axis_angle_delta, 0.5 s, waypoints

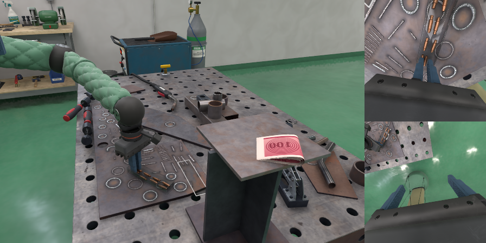R 555 -323 496, 0 0 -100, 0 -100 0, 110. L 749 10 36, 0 0 -100, -81 -58 0, 11. Camera 675 -659 564, 29 83 -48, 94 -34 0

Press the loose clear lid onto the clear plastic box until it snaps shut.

right position: 0.0 0.0 0.0; rotation: -0.56 -0.83 -0.05 0.1
left position: 1.1 -0.6 3.7; rotation: 0.01 0.02 -1.00 4.5; gripper: 5.1
